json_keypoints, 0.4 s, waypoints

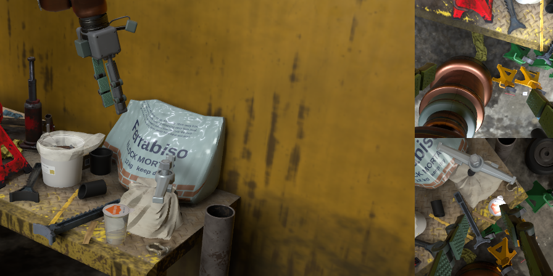R 557 -495 810, 22 -12 -97, -39 -92 3, 55. L 425 -77 866, 0 0 -100, 0 -100 0, 138. Camera -391 -1272 1189, 82 45 -35, 50 -86 8
{"right": {"points": [529.7, -479.9, 925.7, 571.2, -460.3, 808.7, 542.0, -529.3, 810.7]}, "left": {"points": [424.9, -77.4, 986.5, 425.1, -156.3, 866.4, 425.1, 1.7, 866.6]}}

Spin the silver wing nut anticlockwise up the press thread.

{"right": {"points": [589.7, -490.1, 915.8, 631.9, -503.0, 803.8, 621.8, -520.2, 803.7]}, "left": {"points": [425.1, -76.7, 986.7, 425.2, -155.6, 866.6, 425.1, 2.4, 866.7]}}
